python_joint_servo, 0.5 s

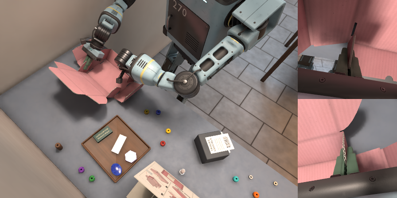R joints 29 37 -41 100 18 -53 35, 526 -234 51, 70 14 -70, 19 -98 0, 2. L joints 67 6 -87 78 78 -85 82, 342 -40 43, -30 -6 -95, 19 -98 1, 2. Torso joints 517. Base. Camera 747 522 976, -36 -37 -86, -80 59 8
right.servo_j([0.507, 0.649, -0.718, 1.740, 0.310, -0.920, 0.617])
right.gripper.move(0.002)
left.servo_j([1.167, 0.104, -1.522, 1.370, 1.359, -1.490, 1.438])
left.gripper.move(0.002)
torso.move(0.517)
base.move(0.000, 0.000, 0.000)

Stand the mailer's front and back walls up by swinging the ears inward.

right.servo_j([0.437, 0.658, -0.697, 1.767, 0.211, -0.825, 0.665])
right.gripper.move(0.000)
left.servo_j([1.153, 0.089, -1.487, 1.281, 1.439, -1.525, 1.353])
left.gripper.move(0.001)
